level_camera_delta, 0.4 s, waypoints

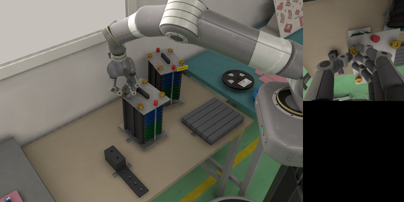R -106 802 975, 6 100 4, 88 -7 47, 6, tips 0 -15 175, 30 14 178, 0 15 178, -30 6 175. Base. Camera 1826, 1 66 75, 100 -1 0

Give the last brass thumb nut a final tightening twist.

R496500501500542500494t500508497i500491497m500495498r500502501 B500500500
